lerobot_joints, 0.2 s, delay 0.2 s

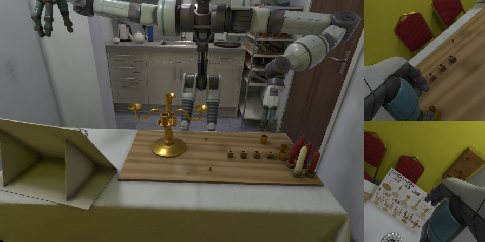R joints 32 97 13 114 88 -72 26, 603 -509 487, 0 0 -100, 100 0 0, 119, tips 21 -14 152, 30 130 154, 6 130 155. L joints 110 84 -114 137 31 -52 69, 514 329 114, 0 0 -100, -100 8 0, 44, tips 21 -26 153, 34 -90 155, 9 -90 154. Torso joints 461. Base. Camera 1419 96 565, -88 -14 -46, -16 99 1
{"right_j1.pos": 31.9, "right_j2.pos": 96.6, "right_j3.pos": 13.2, "right_j4.pos": 113.7, "right_j5.pos": 88.5, "right_j6.pos": -72.0, "right_j7.pos": 26.4, "right_grip.pos": 100, "right_thumb_x.pos": 21.3, "right_thumb_y.pos": -13.6, "right_thumb_z.pos": 151.9, "right_index_x.pos": 29.9, "right_index_y.pos": 129.6, "right_index_z.pos": 153.6, "right_middle_x.pos": 5.7, "right_middle_y.pos": 130.3, "right_middle_z.pos": 154.5, "left_j1.pos": 110.0, "left_j2.pos": 84.3, "left_j3.pos": -113.9, "left_j4.pos": 136.6, "left_j5.pos": 31.4, "left_j6.pos": -52.1, "left_j7.pos": 69.5, "left_grip.pos": 37, "left_thumb_x.pos": 21.2, "left_thumb_y.pos": -26.1, "left_thumb_z.pos": 152.9, "left_index_x.pos": 33.8, "left_index_y.pos": -90.0, "left_index_z.pos": 154.5, "left_middle_x.pos": 8.6, "left_middle_y.pos": -89.9, "left_middle_z.pos": 154.0, "t1.pos": 461.2, "forward.pos": 0.0, "left.pos": 0.0, "turn_left.pos": 0.0}

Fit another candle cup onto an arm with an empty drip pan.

{"right_j1.pos": 31.8, "right_j2.pos": 96.7, "right_j3.pos": 13.2, "right_j4.pos": 113.8, "right_j5.pos": 88.5, "right_j6.pos": -72.0, "right_j7.pos": 26.5, "right_grip.pos": 100, "right_thumb_x.pos": 21.2, "right_thumb_y.pos": -13.5, "right_thumb_z.pos": 151.9, "right_index_x.pos": 30.0, "right_index_y.pos": 129.5, "right_index_z.pos": 153.6, "right_middle_x.pos": 5.7, "right_middle_y.pos": 130.2, "right_middle_z.pos": 154.5, "left_j1.pos": 107.3, "left_j2.pos": 84.2, "left_j3.pos": -114.7, "left_j4.pos": 135.3, "left_j5.pos": 27.6, "left_j6.pos": -50.5, "left_j7.pos": 71.4, "left_grip.pos": 37, "left_thumb_x.pos": 21.4, "left_thumb_y.pos": -26.4, "left_thumb_z.pos": 152.9, "left_index_x.pos": 33.7, "left_index_y.pos": -89.2, "left_index_z.pos": 154.5, "left_middle_x.pos": 9.3, "left_middle_y.pos": -89.3, "left_middle_z.pos": 154.0, "t1.pos": 461.3, "forward.pos": 0.0, "left.pos": -0.1, "turn_left.pos": 0.0}
